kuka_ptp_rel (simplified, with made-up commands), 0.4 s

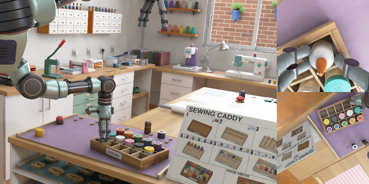R joints 106 -22 11 6 -115 -66, 625 3 1413, 0 0 -100, 0 100 0, 126, tips 0 -75 146, 12 74 147, -12 74 147. L joints 25 -2 70 -1 -94 -101, 551 221 910, 0 -1 -100, 21 98 -1, 33, tips 0 25 145, 12 -25 147, -12 -25 147. Torso joints 882. Base. Camera -94 -1088 1436, 51 83 -21, 86 -51 7

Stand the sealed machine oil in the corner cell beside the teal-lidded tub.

R: PTP_REL {A1 0.00, A2 0.02, A3 0.03, A4 0.00, A5 -0.05, A6 -0.01}
L: PTP_REL {A1 -0.06, A2 -0.12, A3 2.16, A4 -0.12, A5 -2.10, A6 -0.01}
L: GRIP(40.4)
L: SET_thumb({thumb_x 0.0, thumb_y 3.8, thumb_z -0.1})
L: SET_index({index_x 0.0, index_y -2.4, index_z 0.0})
L: SET_middle({middle_x 0.0, middle_y -2.4, middle_z 0.0})
